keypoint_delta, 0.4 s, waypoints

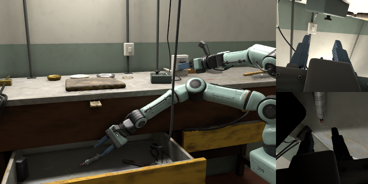R -172 522 1072, -77 63 -13, 62 69 -37, 38. L 230 166 1276, -66 22 72, -74 0 -67, 48. Camera 599, 0 23 97, 100 0 0

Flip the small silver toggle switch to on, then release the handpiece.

done
